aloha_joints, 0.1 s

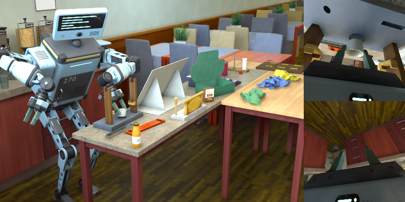R joints -4 118 19 115 74 -86 134, 445 -531 106, 0 -60 -80, 100 0 1, 60. L joints 119 2 -94 83 -128 87 -87, 605 -43 71, 56 10 -82, -17 99 0, 50. Torso joints 317. Base. Camera 2166 -1409 791, -66 68 -31, 72 69 -1
[2.083, 0.035, -1.640, 1.447, -2.228, 1.519, -1.514, 0.46, -0.061, 2.068, 0.328, 2.002, 1.290, -1.499, 2.336, 0.54, 0.317, 0.000, 0.000, 0.000]

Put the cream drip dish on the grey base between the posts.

[2.071, 0.035, -1.651, 1.447, -2.241, 1.506, -1.506, 0.44, -0.061, 2.067, 0.327, 2.002, 1.289, -1.499, 2.336, 0.54, 0.317, 0.000, 0.000, 0.000]
